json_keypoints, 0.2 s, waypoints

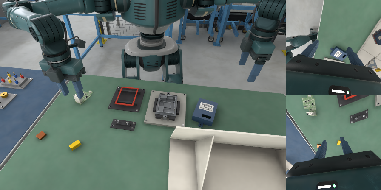R 462 -303 1011, 0 0 -100, 34 94 0, 44. L 402 291 1012, 0 0 -100, 99 -16 0, 91. Base. Camera 910 -93 1400, -73 2 -68, 6 100 -3
{"right": {"points": [462.0, -303.0, 1130.8, 451.1, -332.7, 1010.8, 472.8, -272.9, 1010.9]}, "left": {"points": [402.1, 290.9, 1131.6, 456.8, 282.2, 1011.5, 347.2, 299.7, 1011.6]}, "base": [0.0, 0.0, 0.000]}

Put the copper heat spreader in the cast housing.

{"right": {"points": [471.8, -347.4, 1103.6, 459.7, -376.4, 983.5, 485.9, -318.4, 983.7]}, "left": {"points": [380.0, 299.6, 1116.8, 434.3, 307.7, 996.5, 324.5, 291.5, 997.1]}, "base": [-0.1, -0.1, 0.000]}
